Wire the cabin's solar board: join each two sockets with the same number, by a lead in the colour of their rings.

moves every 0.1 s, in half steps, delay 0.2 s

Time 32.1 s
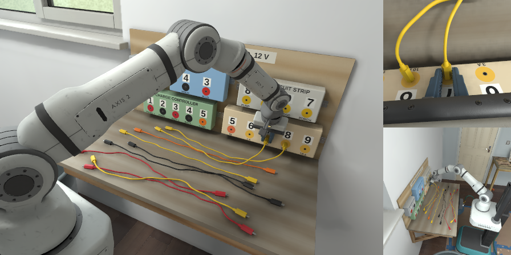C529 R577622458517591538409500541021e500526388

R498496494500508500500
R497484488500522500500
R495476484500532500500
R493478480500536500500
R488482475500538498500
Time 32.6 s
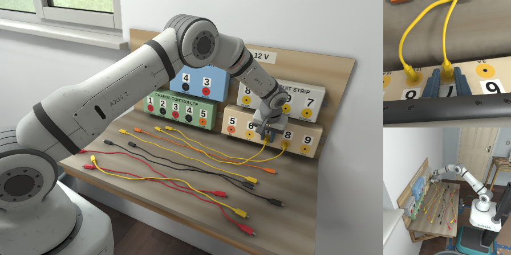C529 R577619456521591536414500551024e499523387

R486484471502538498500
R484486467502538498500
R481490461500540498500
R479494459500540498500
R477494459500538500500
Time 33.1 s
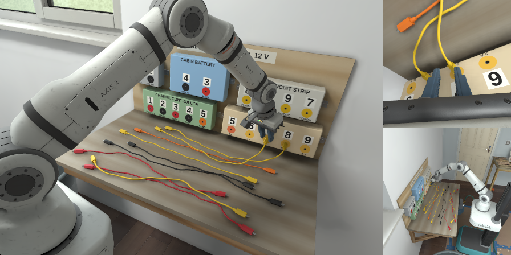C529 R574614449534590528436500577024e492513385

R477498457500538500500
R475500453500540498500
R475502453502540498500
R475504453500540498500
R475510452500540498500
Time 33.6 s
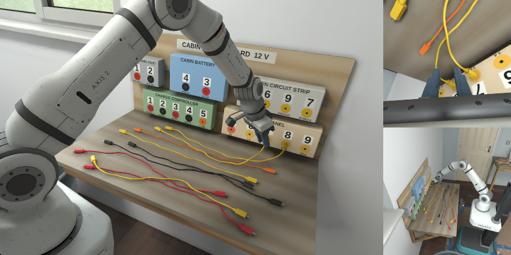C529 R568613437543589514468500595024e486505383

R475514453500538498500
R477516453500538498500
R479522455500540498500
R479528457498540498500
R481534459498540498500
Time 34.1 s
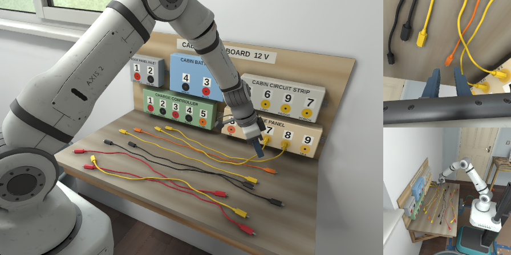C529 R562616424547588499503500600024e482501382

R483538461500540498500
R486538465500538498500
R488532475498534498500
R493524482498530498500
R495514490500520498500
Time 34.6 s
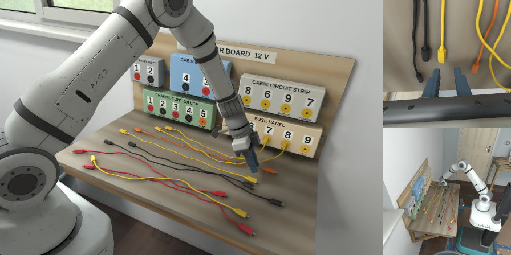C529 R558625414545587481538500593024e484504385

R498506496500508500500
hold
hold
R500504500
R500516500
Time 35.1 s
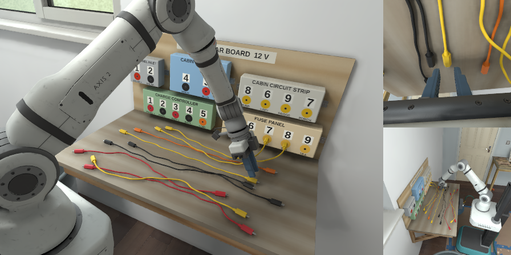C529 R557627412543587476549500587024e485507387

R500530500
R502536500
R500532500
R500518500
hold
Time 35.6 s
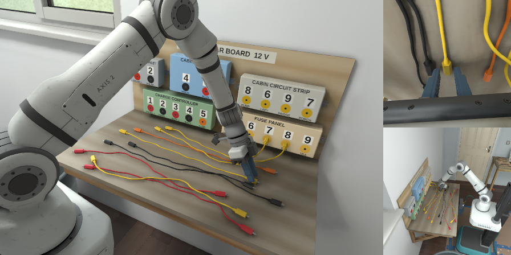C529 R557633412543587476549500587024e487510388

hold
R500502500500500500476
hold
hold
hold
hold
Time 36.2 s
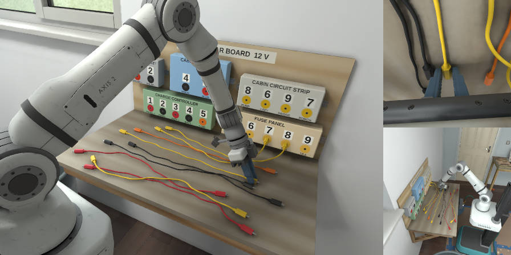C529 R557634413543587476548500587016e488511389

hold
R498500500500498500500
R498490502502488506500
R502478502507478512500
R515460491507472514500
R533446478507468514500
R548436467505466512500
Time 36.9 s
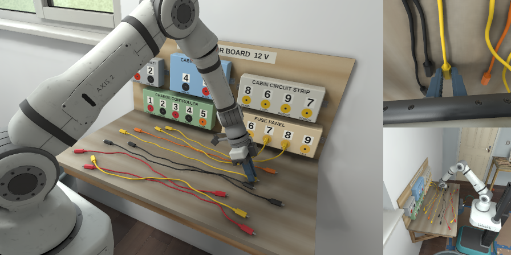C529 R557632413542589481541500591014e488509386

R560432460503464508500
R569432457500464506500
R573434457500464504500
R578436459500462502500
R582438461500462500500
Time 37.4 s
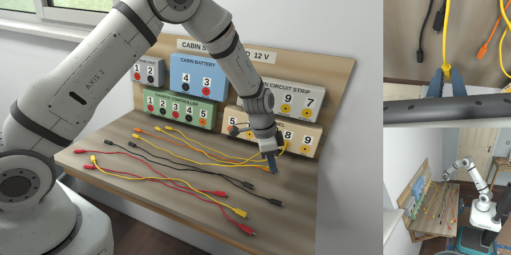C529 R570615405537593496511500599014e488500372

R584444465500462500500
R586450470500462500500
R581458485500462500500
R574472499500464498500
R559494520500464498500
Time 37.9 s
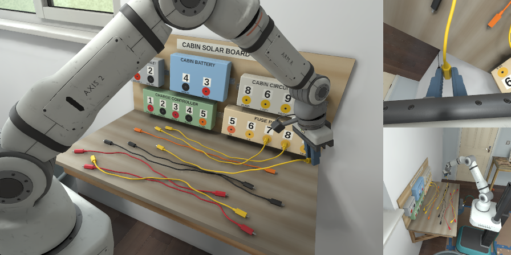C529 R593599395534594508477500597014e495502362

R545514539500464500500
R530532558500462498500
R519544573502462498500
R509554582502464498500
R503560586504464496500
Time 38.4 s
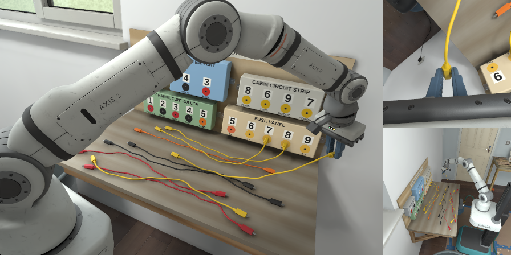C529 R607598402530594519446500584014e506515363

R499562586506466496500
R495560584508466494500
R493556577510466493500
R492550567511468491500
R495536548511472491500
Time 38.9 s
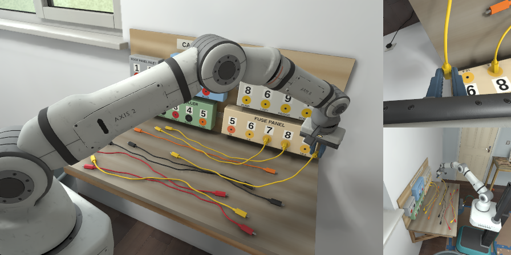C529 R608613425525592531421500562014e512532372

R498524530512478493500
R499510514508488495500
R500506504
R500500500
hold
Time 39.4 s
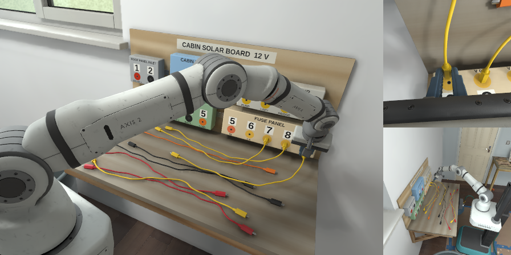C529 R606622437521587545409500542014e514540375

hold
hold
R505500512500500502500
R509500521
R507502522
R507502520
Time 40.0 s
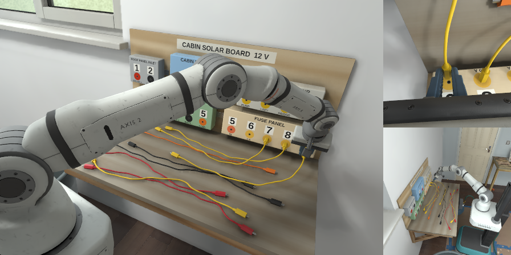C529 R607621438521587545409500542014e514541375

R509500521
R514502529
R516504533
R516504533
hold
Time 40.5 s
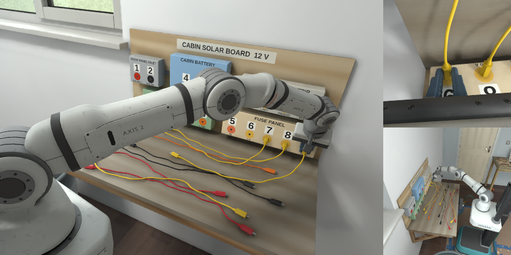C529 R608621442520588544409499542014e515549378

hold
R505504512
R498504498
R498504496
R498502496
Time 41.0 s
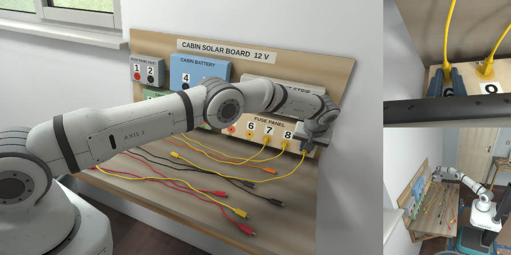C529 R609621443520588543409499542014e516552379

R498502496
hold
R498502496500500500510
R498502496500500500509
hold
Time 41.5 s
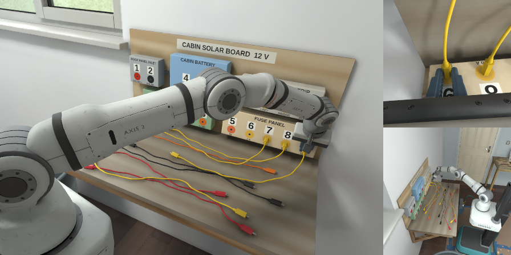C529 R609621443521587545410500543014e515548378

hold
R498500498500498500500
R496490496498488500500
R490478495498476500500
R467468492498470502500
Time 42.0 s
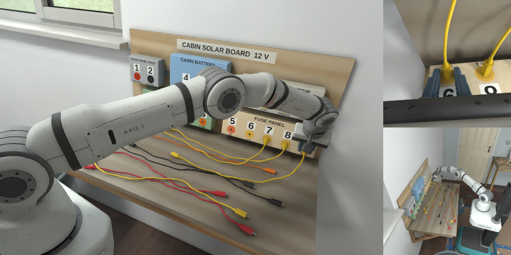C529 R608621442520587545409500541023e515547377

R439460492498468502500
R411462492500468500500
R395476491500468500500
R389490489498468500500
R385498491496468502500
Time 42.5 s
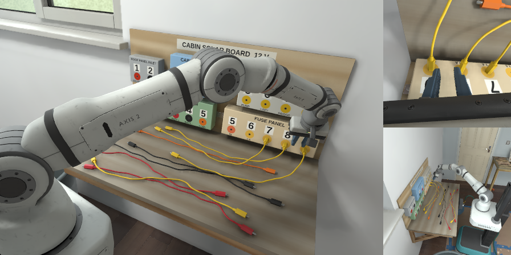C529 R594612440507588548401500514023e509528375

R383502493496468502500
R384504497498466500500
R384506499498466500500
R384508501498468500500
R384508503498468500500
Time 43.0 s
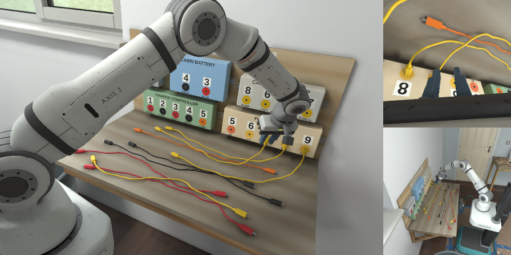C529 R566612438495588546401500487023e499512374

R386510505498468500500
R386510507498466502500
R386510509496466502500
R386510511498468500500
R387512513498468500500
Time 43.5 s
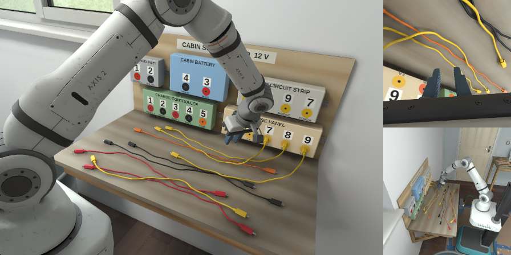C529 R535614438481589541409500458023e487501376

R389516515498468500500
R393524517498468500500
R401538516498468498500
R415548513500468498500
R437546510500472500500
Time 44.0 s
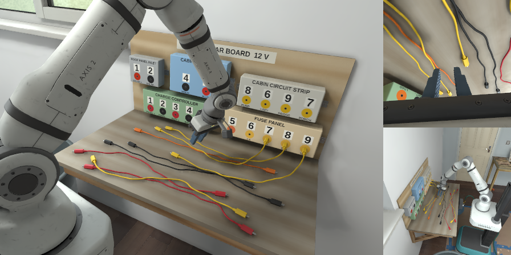C529 R505618441471590532425500433023e476496381

R460536505498478500500
R482520501500486500500
hold
R500502500
hold
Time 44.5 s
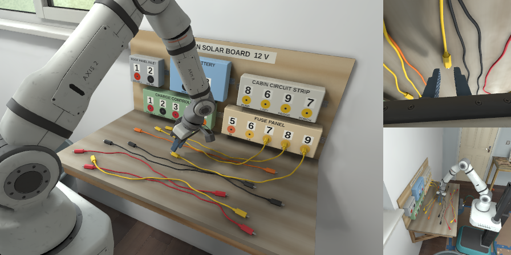C529 R490627443466591524443500418023e474499389

R500504500
R498518500
R496532500
R496538500
R498532500500498500500
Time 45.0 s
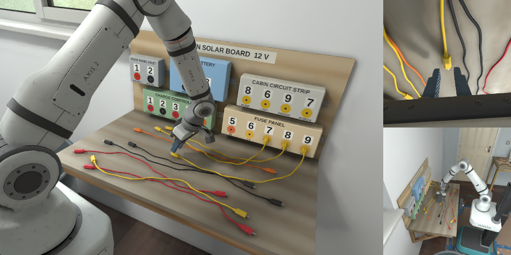C529 R490629443465591524443500418023e475500389

R500518500
hold
hold
hold
R500502500500500500476
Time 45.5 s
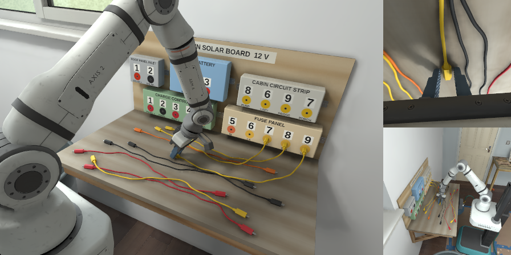C529 R489635443465591524444500417023e477504392

hold
hold
hold
hold
hold
R500496500500508500500
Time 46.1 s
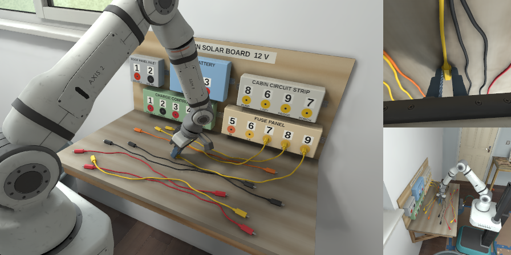C529 R489635443465591524444500417014e477504392

R502484500500520500500
R514468499500530500500
R532452496498534500500
R554440493498534500500
R570434492500534500500
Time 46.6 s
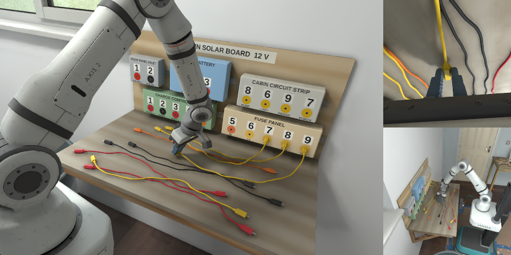C529 R491630443469591529431500428014e475501389

R582434491500536500500
R592438490500536500500
R598444492500536500500
R600448496500534500500
R602452497500534500500
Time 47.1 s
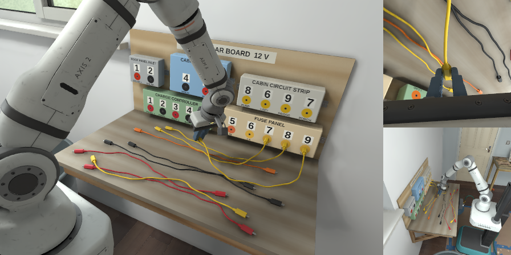C529 R512612441480591537411499454014e475493379

R604456499500536498500
R606458501500536498500
R607460505500536500500
R607464509500536500500
R609466511500536500500
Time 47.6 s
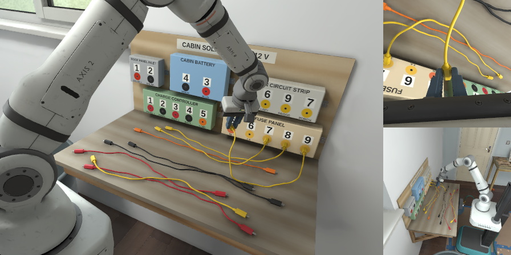C529 R540599442493591542401500485014e480495374

R607468513500534498500
R607472513500534498500
R599476514500536498500
R589482514500536500500
R571486512500534500500
